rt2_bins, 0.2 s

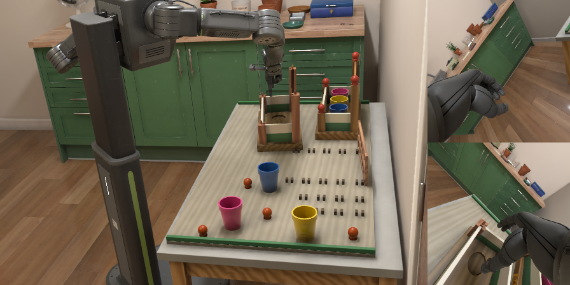R 566 -38 164, 2 5 -100, 63 78 5, 76, tips 12 -5 104, 20 84 105, 5 84 106, -8 34 55, -18 33 50. L 241 496 247, -1 3 -100, -90 -43 0, 16, tips 12 -25 105, 20 -53 106, 5 -54 105, -8 -34 56, -18 -33 50. Base. Camera -662 -1671 910, 45 79 -43, 84 -54 -10

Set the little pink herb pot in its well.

0 97 105 132 139 132 114 0 128 128 128 128 130 127 128 128 128 128 128 128 128 128 128 128 128 128 128 128 128 206 128 128 128 128 128 128 128 128 128 128 128 128 128 128 128 128 128 128
